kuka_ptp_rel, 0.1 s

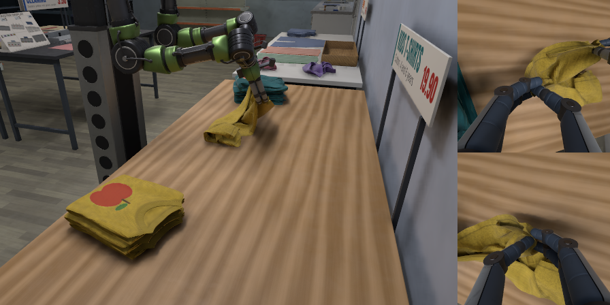R joints -8 1 102 50 -90 78, 515 -44 140, 32 24 -92, 33 -94 -13, 0, tips 0 -8 145, 12 3 147, -12 4 146. L joints 5 -12 117 55 -94 78, 449 126 160, 35 -24 -90, -17 -97 19, 0, tips 0 3 144, 12 4 144, -12 -6 146. Torso joints 727. Base. Camera 736 -1169 504, -26 85 -45, 96 29 0

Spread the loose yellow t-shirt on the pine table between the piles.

R: PTP_REL {A1 2.15, A2 -0.99, A3 0.26, A4 1.21, A5 -0.01, A6 -1.43}
L: PTP_REL {A1 -0.56, A2 0.96, A3 -2.39, A4 0.56, A5 0.81, A6 0.00}
